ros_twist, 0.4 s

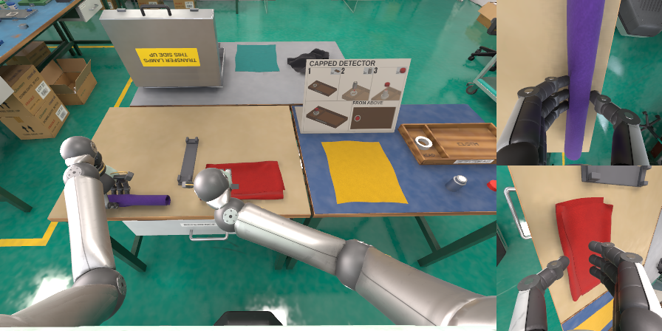R 532 84 895, 51 1 -86, 86 1 52, 30, tips 0 -25 145, 23 23 147, 0 23 147, -23 23 147. L 525 444 840, -4 0 -100, -100 0 4, 28, tips 0 24 145, 23 -22 147, 0 -21 147, -23 -22 147. Base. Head 0 52. Camera 130 2 1523, 62 0 -79, 0 -100 0

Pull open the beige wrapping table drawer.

right_twist: {linear: {x: 0.000, y: 0.000, z: 0.000}, angular: {x: 0.00, y: 0.00, z: 0.00}}
right_gripper: {position: 0.030}
right_thumb: {thumb_x: 0.000, thumb_y: 0.000, thumb_z: 0.000}
right_index: {index_x: 0.000, index_y: 0.000, index_z: 0.000}
right_middle: {middle_x: 0.000, middle_y: 0.000, middle_z: 0.000}
right_ring: {ring_x: 0.000, ring_y: 0.000, ring_z: 0.000}
left_twist: {linear: {x: 0.082, y: -0.051, z: 0.069}, angular: {x: 0.00, y: -0.02, z: 0.02}}
left_gripper: {position: 0.013}
left_thumb: {thumb_x: 0.000, thumb_y: 0.000, thumb_z: 0.000}
left_index: {index_x: 0.000, index_y: 0.000, index_z: 0.000}
left_middle: {middle_x: 0.000, middle_y: 0.000, middle_z: 0.000}
left_ring: {ring_x: 0.000, ring_y: 0.000, ring_z: 0.000}
cmd_vel: {linear: {x: 0.000, y: 0.000}, angular: {z: 0.000}}
head: {pan: 0.00, tilt: 0.00}
